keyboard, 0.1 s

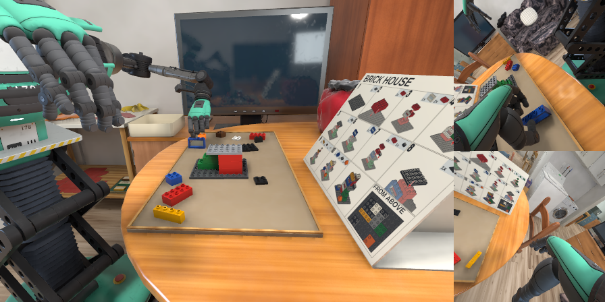R -182 47 273, 0 100 0, 91 0 -43, 96, tips 15 -12 123, 21 106 124, 4 107 126, -13 107 122, -28 104 102. L -118 236 807, 0 100 0, 16 0 99, 16, tips 17 -25 107, 18 -68 107, 6 -44 74, -10 -40 66, -22 -39 60. Base. Camera 287, -1 34 94, 100 3 0

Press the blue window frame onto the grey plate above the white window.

-
